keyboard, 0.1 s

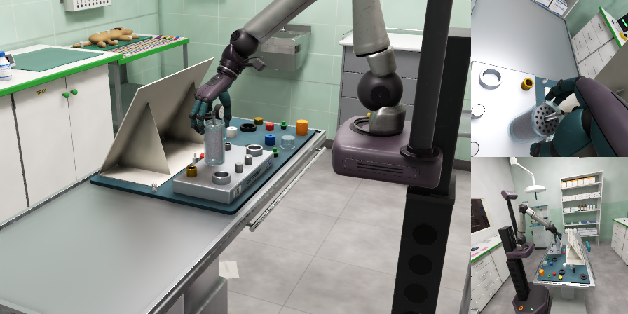R -57 476 1408, 1 100 1, -80 1 -59, 69, tips 15 5 125, 24 88 125, 6 88 125, -10 41 61, -22 40 55. Base. Camera 635, 0 37 93, 100 0 0

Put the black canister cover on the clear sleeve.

> r7 x1 little 0 0 1
